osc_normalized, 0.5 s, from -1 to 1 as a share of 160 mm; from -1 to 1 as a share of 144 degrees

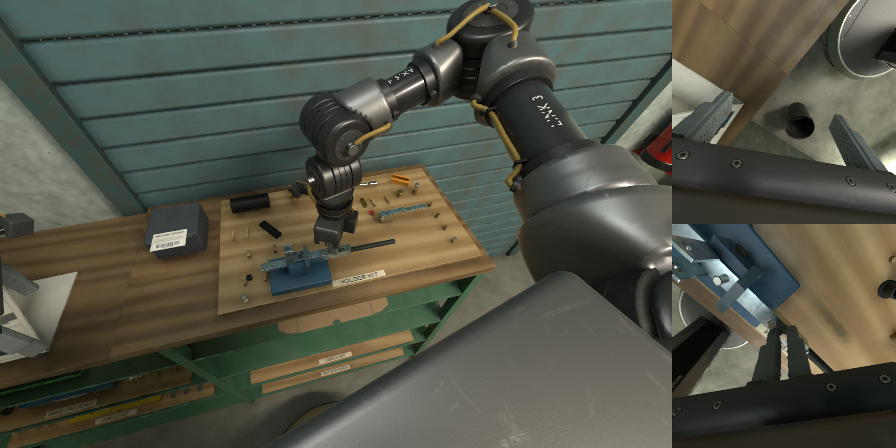R 437 -192 96, 0 0 -100, 73 -68 0, 9. L 469 303 191, 0 0 -100, -97 -23 0, 110. Base. Head -27 50. Camera 119 -35 593, 57 -29 -76, -45 -89 0

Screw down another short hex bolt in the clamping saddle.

[0.000, 0.000, 0.000, 0.001, 0.000, 0.200, 0.57, 0.000, 0.000, 0.000, 0.000, 0.000, 0.000, -1.00, 0.000, 0.000, 0.000, 0.000, 0.000]
